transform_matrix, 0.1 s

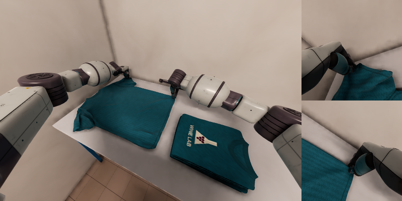R 874 -77 35, -1 -1 -100, 96 -28 0, 0, tips 19 47 154, 29 64 155, 6 64 154. L 1089 379 46, 34 1 -94, -94 -2 -34, 0, tips 18 -48 154, 30 -60 154, 6 -63 154. Base. Head 9 43. Camera 229 12 562, 72 11 -68, 15 -99 0
right matrix: 0.275 0.961 -0.006 0.874 0.961 -0.275 -0.012 -0.077 -0.013 -0.002 -1.000 0.035; gripper: 0.000; thumb: 0.019 0.047 0.154; index: 0.029 0.064 0.155; middle: 0.006 0.064 0.154
left matrix: 0.021 -0.941 0.339 1.089 -1.000 -0.018 0.011 0.379 -0.004 -0.339 -0.941 0.046; gripper: 0.000; thumb: 0.018 -0.048 0.154; index: 0.030 -0.060 0.154; middle: 0.006 -0.063 0.154
base: 0.000 0.000 0.000
head: 0.149 0.751

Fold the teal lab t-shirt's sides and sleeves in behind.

right matrix: 0.275 0.961 -0.006 0.873 0.961 -0.275 -0.012 -0.077 -0.013 -0.002 -1.000 0.038; thumb: 0.026 0.086 0.136; index: 0.029 0.040 0.144; middle: 0.007 0.054 0.148
left matrix: 0.022 -0.941 0.339 1.088 -1.000 -0.019 0.011 0.379 -0.004 -0.339 -0.941 0.055; thumb: 0.026 -0.086 0.137; index: 0.028 -0.037 0.143; middle: 0.007 -0.051 0.148
head: 0.148 0.751
